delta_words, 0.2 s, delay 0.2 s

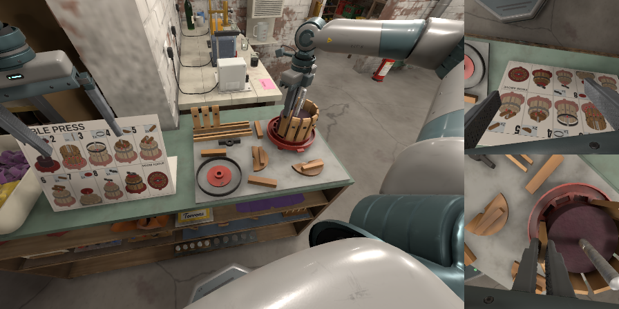R 220 414 571, 0 100 0, 77 0 64, 11. L -333 275 277, 0 100 0, -90 0 -44, 128. Base. Camera 609, 0 76 64, 100 0 0

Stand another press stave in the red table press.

R left 1 down 2 away 1 tipaway 0 close 11 L right 0 B500500500
